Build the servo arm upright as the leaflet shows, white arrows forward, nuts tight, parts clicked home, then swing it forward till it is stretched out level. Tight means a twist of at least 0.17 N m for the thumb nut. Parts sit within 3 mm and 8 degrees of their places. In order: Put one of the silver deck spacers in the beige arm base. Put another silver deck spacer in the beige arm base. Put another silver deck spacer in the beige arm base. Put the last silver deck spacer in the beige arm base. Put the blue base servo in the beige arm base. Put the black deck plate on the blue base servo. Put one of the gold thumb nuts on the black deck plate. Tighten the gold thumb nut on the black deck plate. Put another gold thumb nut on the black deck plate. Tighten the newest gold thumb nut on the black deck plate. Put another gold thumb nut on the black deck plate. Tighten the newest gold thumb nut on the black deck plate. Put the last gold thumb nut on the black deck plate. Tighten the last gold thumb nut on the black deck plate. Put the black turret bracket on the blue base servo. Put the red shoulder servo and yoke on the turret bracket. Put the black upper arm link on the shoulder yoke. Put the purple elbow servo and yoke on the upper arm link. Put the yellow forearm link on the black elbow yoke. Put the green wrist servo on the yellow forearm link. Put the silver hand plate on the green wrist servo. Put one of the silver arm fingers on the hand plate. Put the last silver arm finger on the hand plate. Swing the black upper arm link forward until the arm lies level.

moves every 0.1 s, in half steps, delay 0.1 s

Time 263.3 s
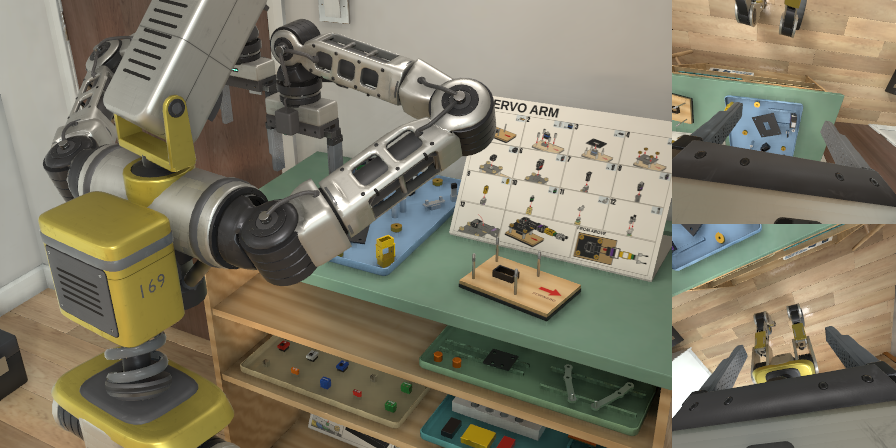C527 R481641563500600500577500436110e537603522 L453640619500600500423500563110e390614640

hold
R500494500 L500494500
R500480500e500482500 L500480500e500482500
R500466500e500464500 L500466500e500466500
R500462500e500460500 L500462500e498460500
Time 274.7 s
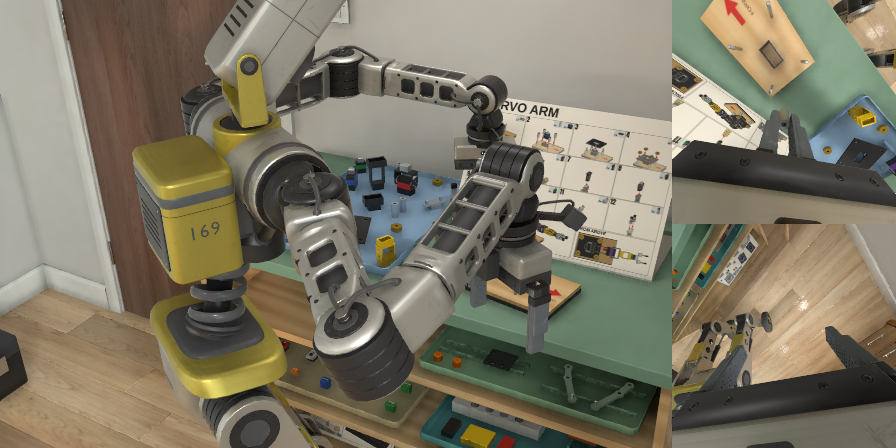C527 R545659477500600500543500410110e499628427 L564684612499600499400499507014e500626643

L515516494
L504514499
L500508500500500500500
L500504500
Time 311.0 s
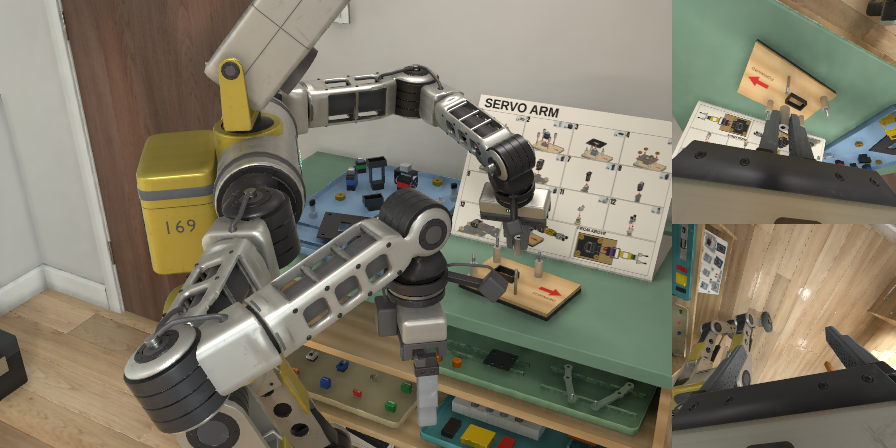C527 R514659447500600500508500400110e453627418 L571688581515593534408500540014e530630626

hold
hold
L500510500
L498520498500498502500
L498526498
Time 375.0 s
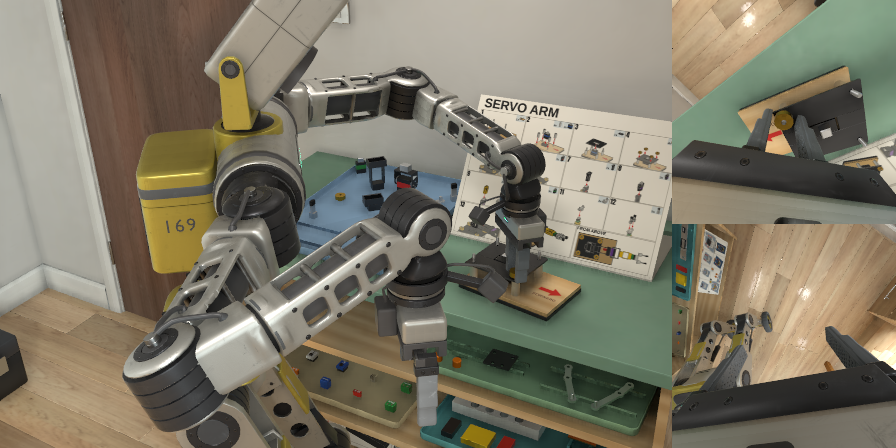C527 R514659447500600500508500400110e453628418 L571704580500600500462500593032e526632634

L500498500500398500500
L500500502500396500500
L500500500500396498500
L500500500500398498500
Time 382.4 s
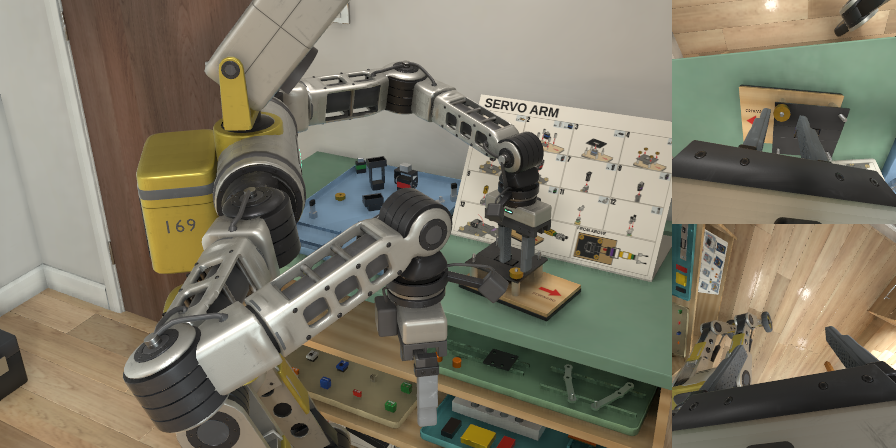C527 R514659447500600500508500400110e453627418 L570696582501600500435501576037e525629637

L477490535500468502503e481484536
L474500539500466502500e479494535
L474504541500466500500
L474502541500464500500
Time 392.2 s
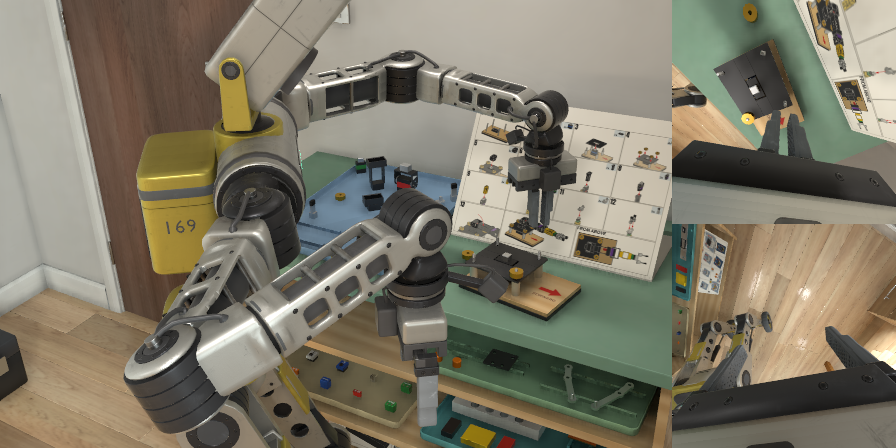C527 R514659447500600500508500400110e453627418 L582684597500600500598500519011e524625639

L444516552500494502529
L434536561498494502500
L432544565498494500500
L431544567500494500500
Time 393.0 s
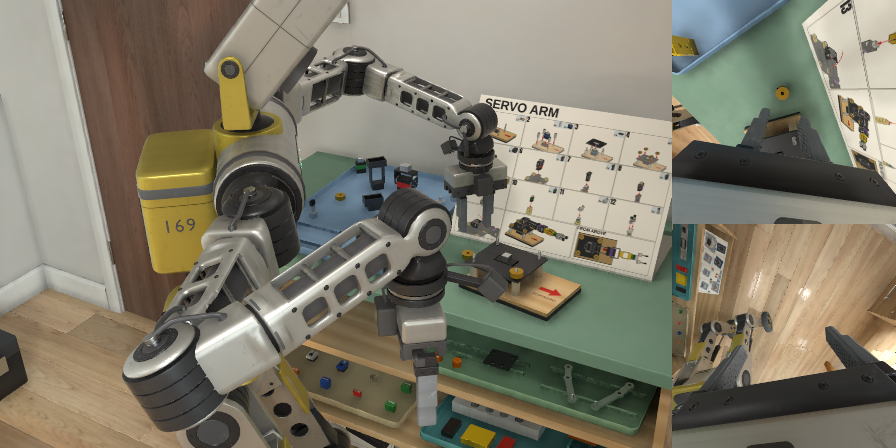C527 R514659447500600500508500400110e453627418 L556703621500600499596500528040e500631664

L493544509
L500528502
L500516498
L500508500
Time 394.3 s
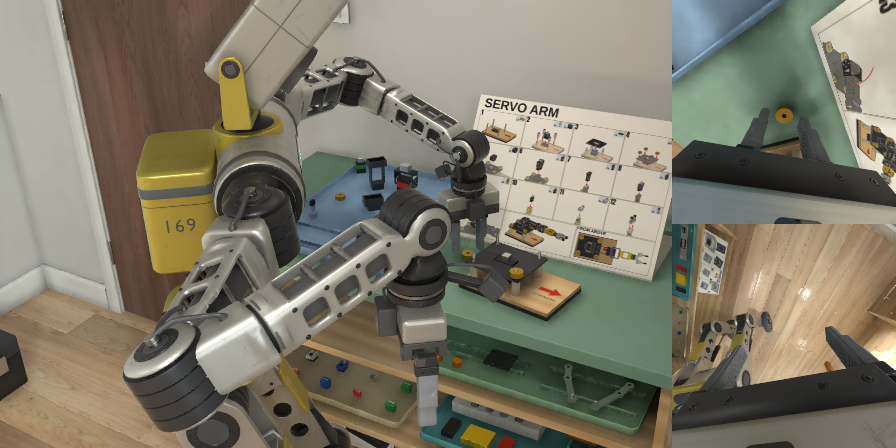C527 R514659447500600500508500400110e453627418 L555715622500600500597500526040e501635663

L502510500
L500506500
L500504500
hold
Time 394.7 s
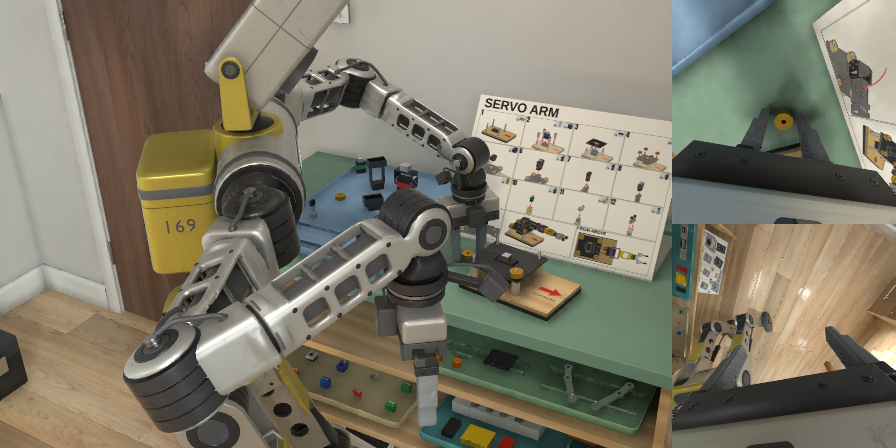C527 R514659447500600500508500400110e453627418 L555717622500600500597500526040e501636663

hold
L500500500500500500471
hold
hold
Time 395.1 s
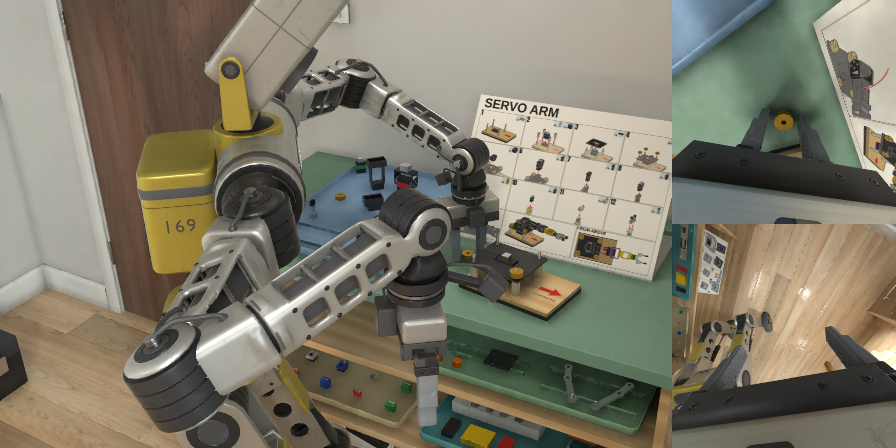C527 R514659447500600500508500400110e453627418 L555717622500600500597500526025e501636663

hold
L500498500
L500488500
L500472500
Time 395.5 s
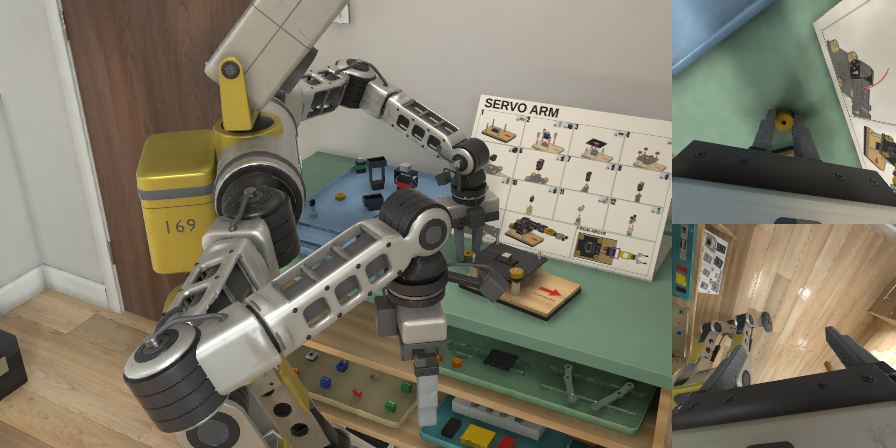C527 R514659447500600500508500400110e453627418 L555716622500600500597500526024e501635663

L500446500
L503424496
L515416484
L531422470
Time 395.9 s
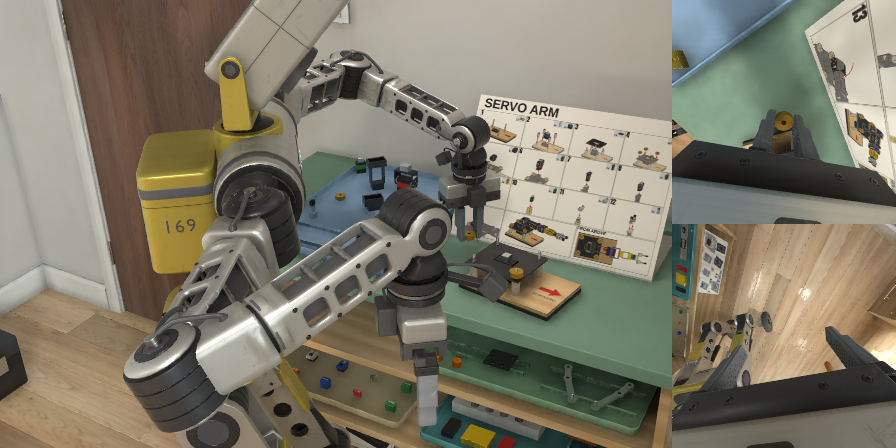C527 R514659447500600500508500400110e453627418 L557701621501600500597499526024e500630664

L547436455
L559450444
L566458439e568480439
L566460437
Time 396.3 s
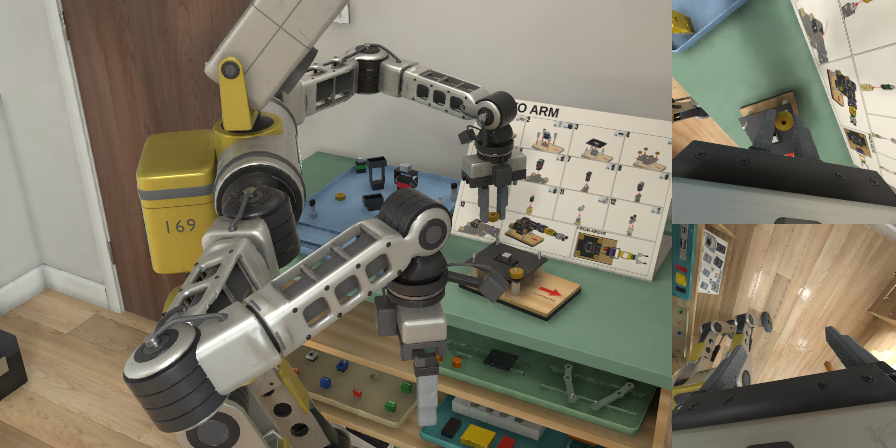C527 R514658447500600500508500400110e453627418 L569689609500600500597500526024e513626654

L564464437
L559472442
L548496453
L533520467
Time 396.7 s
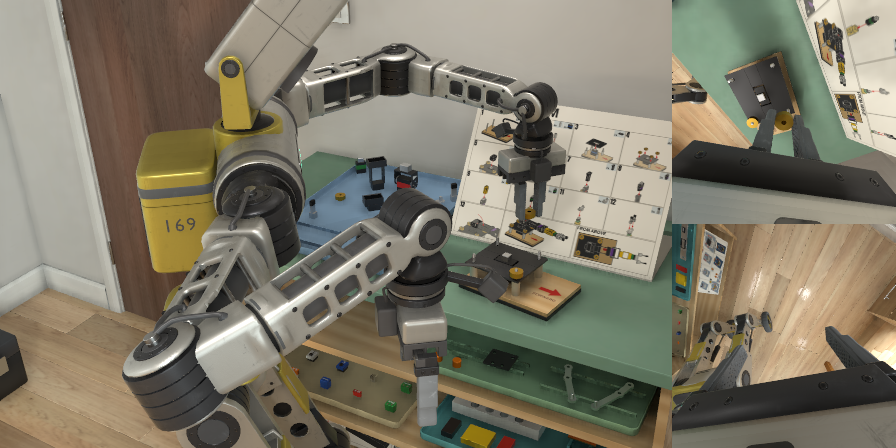C527 R514659447500600500508500400110e453627418 L582684597500600500597500526024e524624639

L518532485
L507532495
L502522498
L500512500
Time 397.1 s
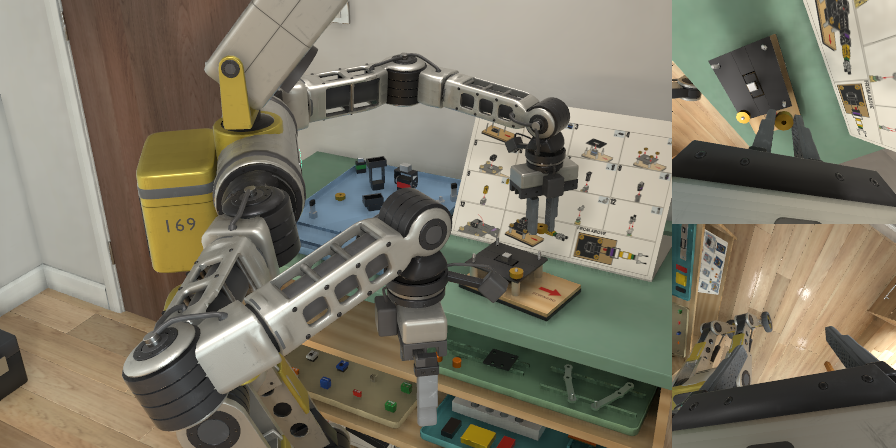C527 R514659447500600500508500400110e453627418 L584690594500600500597500526024e525627636

L500508500
hold
L500502502
hold
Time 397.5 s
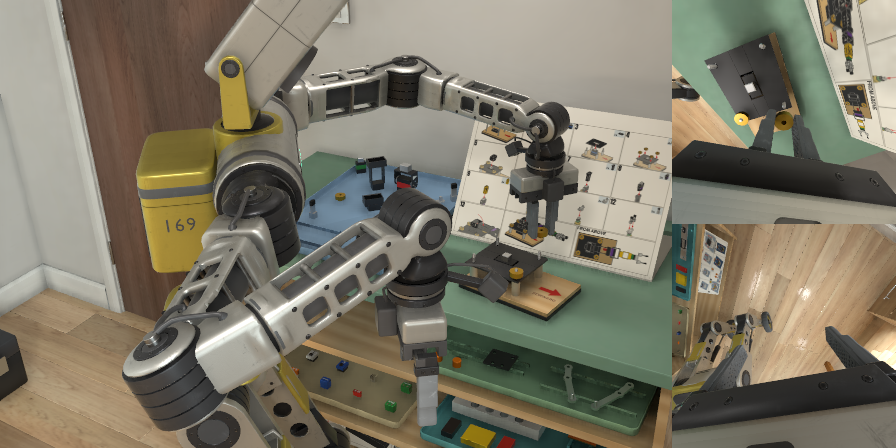C527 R514659447500600500508500400110e453627418 L584691595500600500597500526024e525628636

L500500500
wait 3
L500510500
L500522500502500500500
L500528500
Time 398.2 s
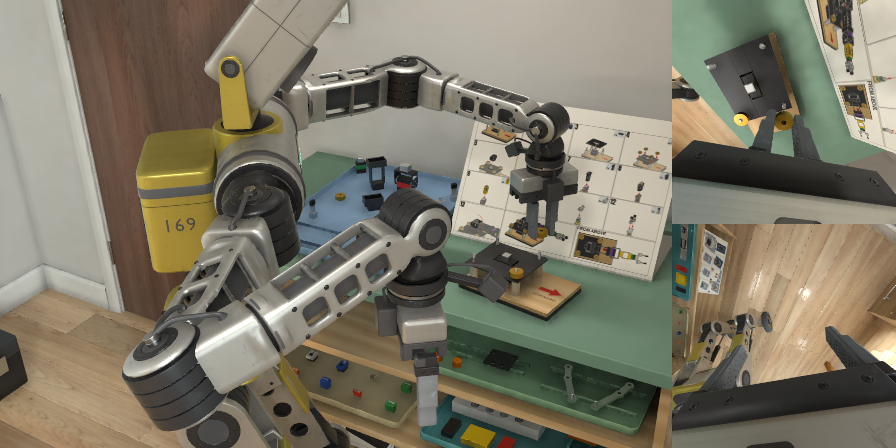C527 R514659447500600500508500400110e453627418 L584692594500600500597500526024e525628636

L500528500
L500524500
L500518500
L500514500
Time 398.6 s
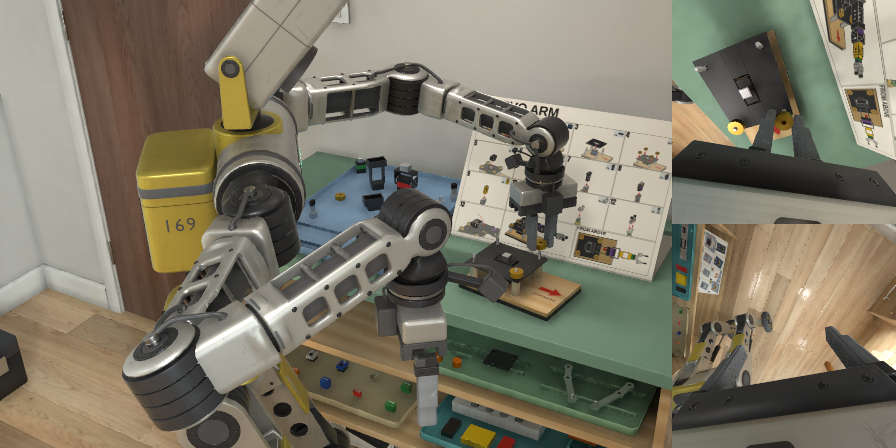C527 R514659447500600500508500400110e453627418 L584698594500600500597500526024e526632635

L500514500
hold
hold
hold
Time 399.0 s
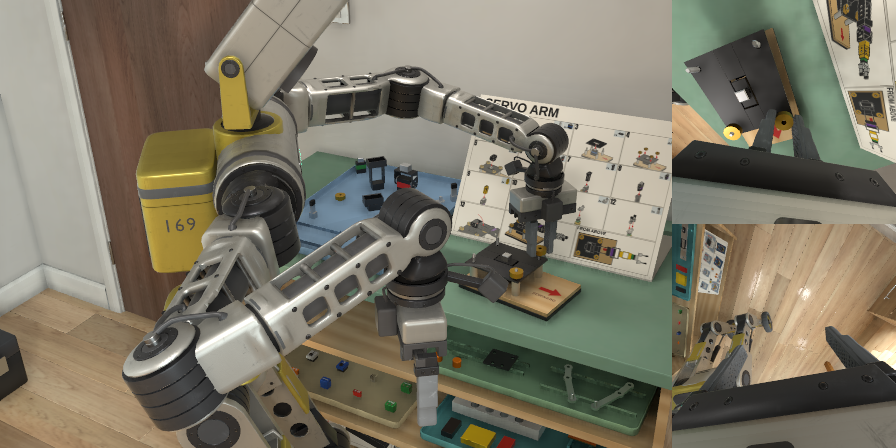C527 R514659447500600500508500400110e453627418 L584701594500600501597500526024e526633634

L500504500
L500508500
L500510500
L500508500500504502500
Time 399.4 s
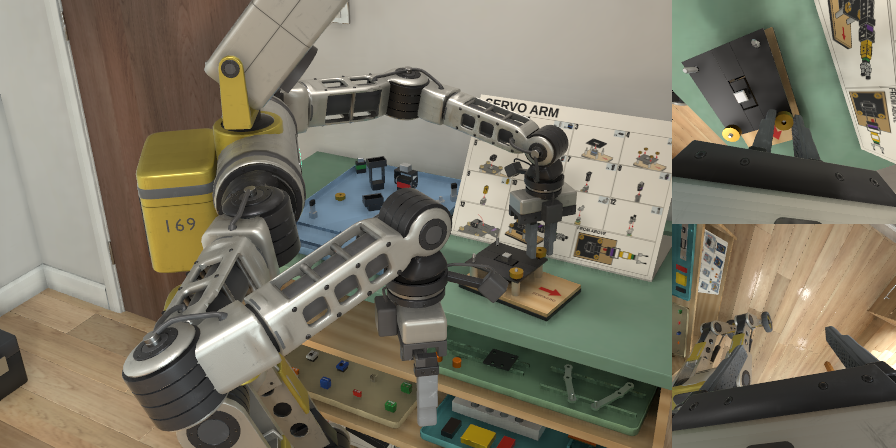C527 R514659447500600500508500400110e453627418 L584702595500600501597500526024e526633634

L500506500500526502500
L500502500500552500500
L500502500500576500500
L500502498500592500500
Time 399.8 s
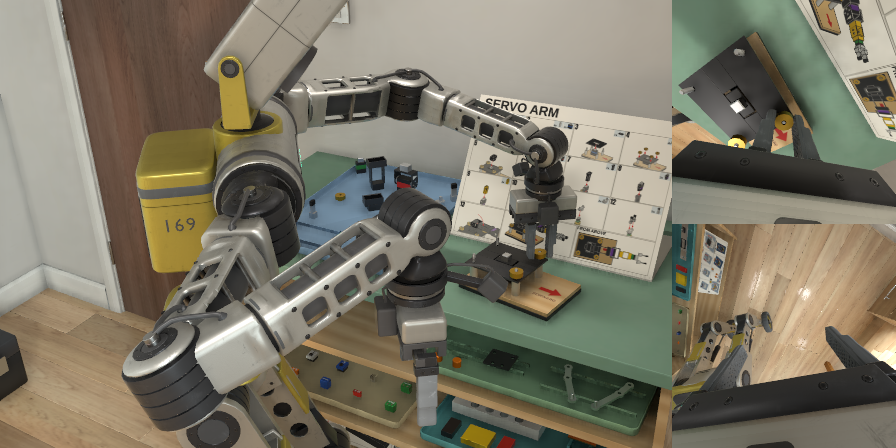C527 R514659447500600500508500400110e453627418 L584702595500600500599500490024e526634634

L500502498500600500500
L500502498500600500500
L500502500500600500500
L500502500500602500500
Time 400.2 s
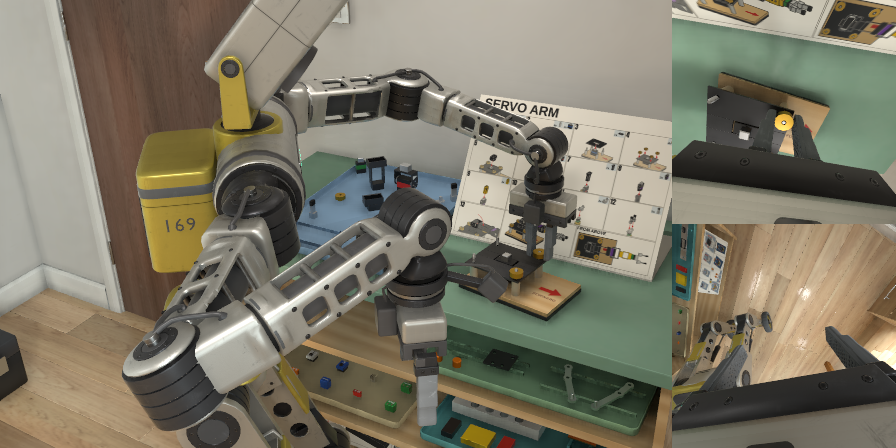C527 R514659447500600500508500400110e453627418 L584702595500600500565500424024e526634634

L500502500500602500500
L500502500500600500500
L500502500500600500500
L500502500500600500500
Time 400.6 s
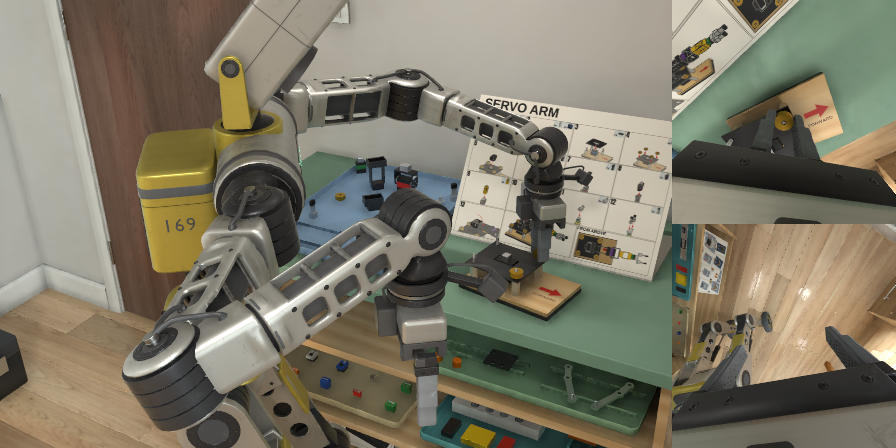C527 R514659447500600500508500400110e453627418 L584703594500600500493500400024e526634634

L500502500500600500500
L500502500500600500500
L500502500500600500500
L500502500500602500500
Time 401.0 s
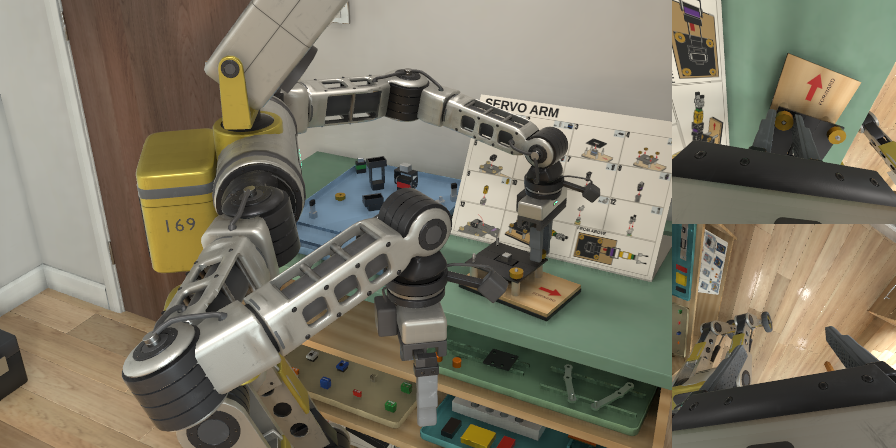C527 R514659447500600500508500400110e453627418 L584703594500600500426500433024e526634634

L500502500500602500500
L500502500500600500500e502494498
L500502500500600500500
L500502500500600500500
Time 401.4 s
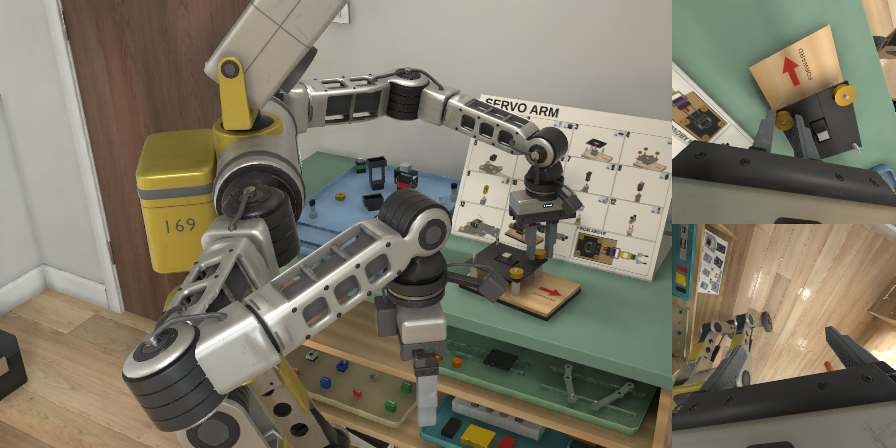C527 R514659447500600500508500400110e453627418 L584703594500600500400500504024e526633634

L500502500500600500500
L500502500500602500500
L500502500500602500500
L500502500500600500500
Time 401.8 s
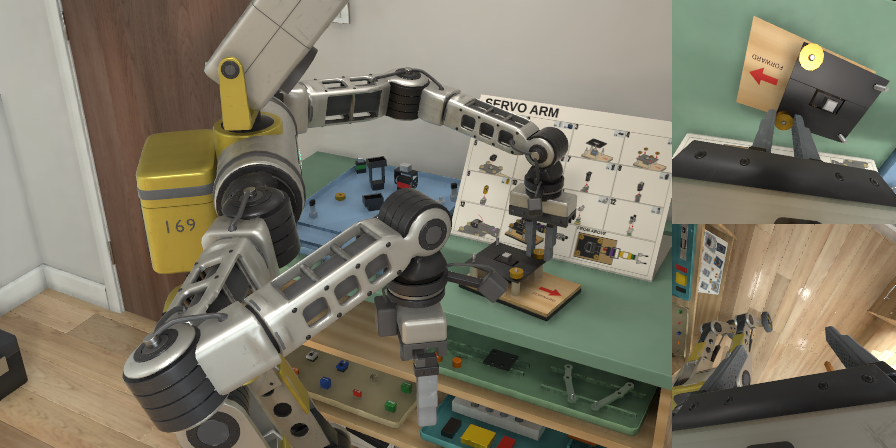C527 R514659447500600500508500400110e453627418 L584703594500600500432500573024e526633634

L500502500500600500500
L500502500500600500500
L500502500500600500500
L500502500500596500500
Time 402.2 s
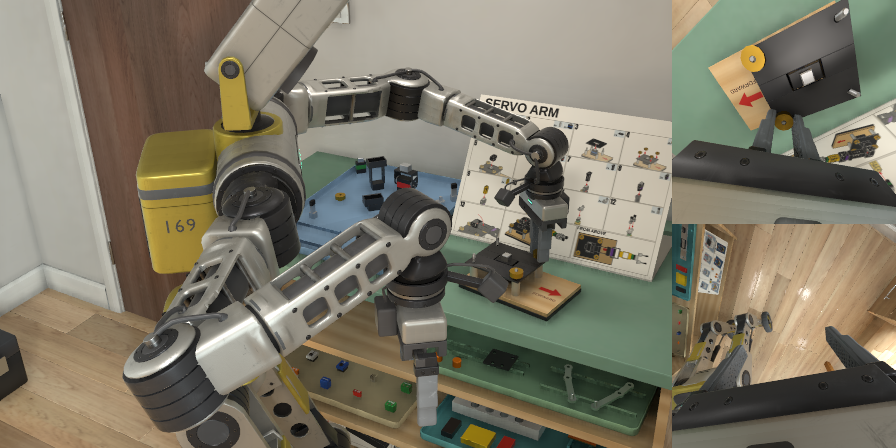C527 R514659447500600500508500400110e453627418 L584703594500600500501500600024e526633634

L500502500500572500500
L500502500500544500500
L500502500500522500500
L500502500500506500515
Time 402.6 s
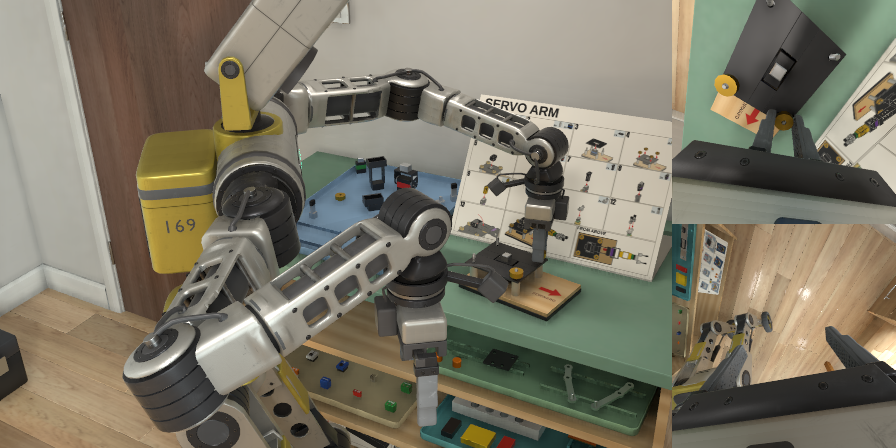C527 R514659447500600500508500400110e453627418 L584703595500600500539500592024e526634634

L500502500500500500508
L500500498500494500500
L500498498500474500500
L502498498500450500500
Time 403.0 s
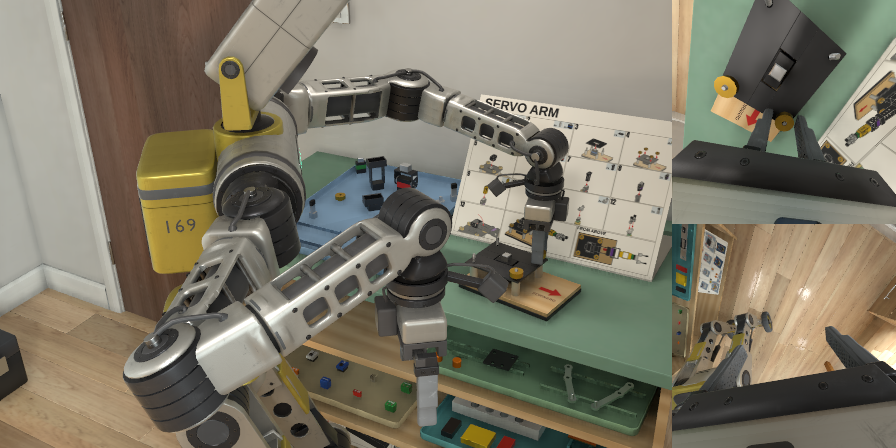C527 R514659447500600500508500400110e453627418 L584703594499600500535500594032e526634634

L502498500500424500500
L500500500500406500500
L500500500500398500500e497494504
L500500500500396500500
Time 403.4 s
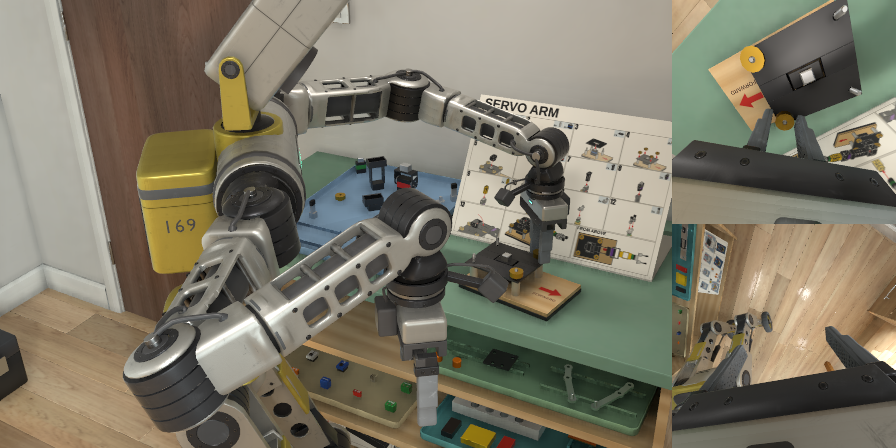C527 R514659447500600500508500400110e453628418 L584703594499600500465500594032e526633634

L500498500500396500500
L500500500500398500500
L500502500500398500500
L500500500500396500500
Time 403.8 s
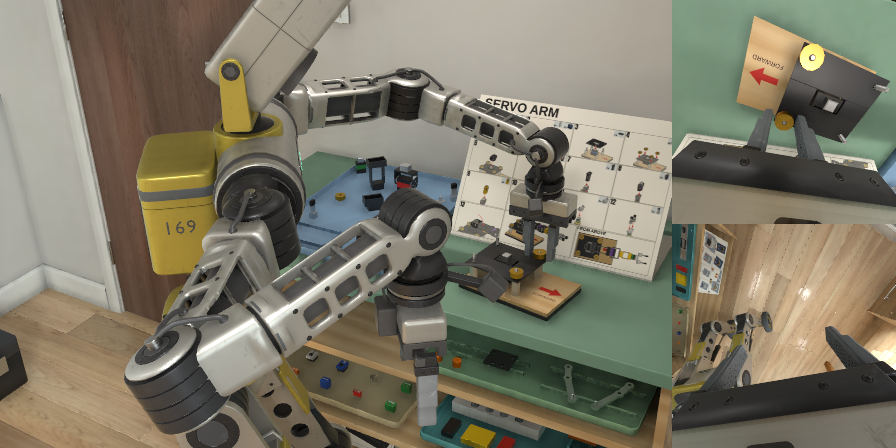C527 R514659447500600500508500400110e453628418 L584703594500600500409500541032e526633634

L500500500500396500500
L500500500500398500500
L500500500500398498500
L500500500500396498500
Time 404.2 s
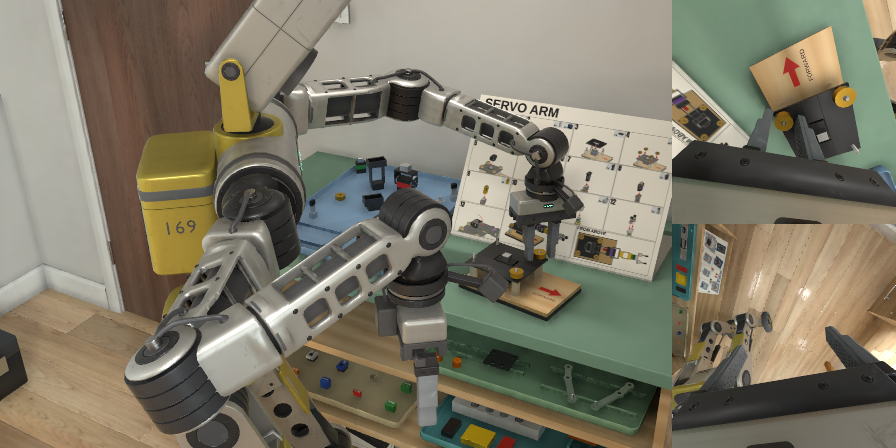C527 R514659447500600500508500400110e453628418 L584703594500600500407500464032e526634634

L500500500500396500500
L500500500500398500500e503494496
L500500500500398500500
L500500500500396500500
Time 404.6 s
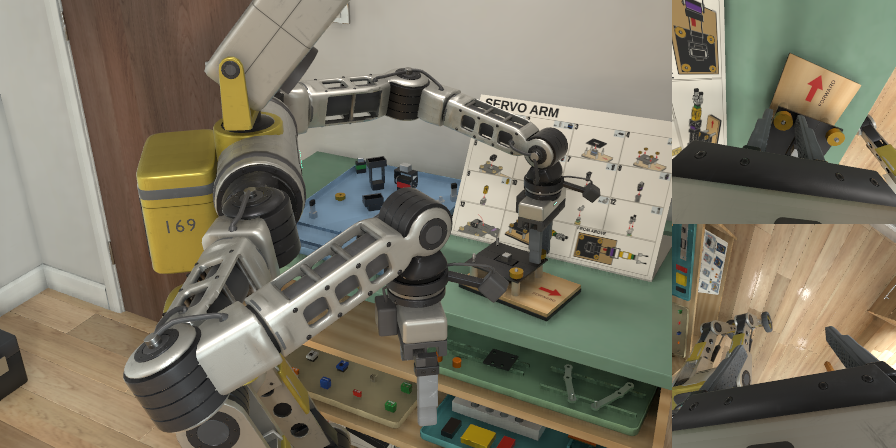C527 R514658447500600500508500400110e453627418 L584703594501600500460500408032e526633634

L500502500500396500500
L502500500500398500500
L500498500500398500500
L500500500500396500500
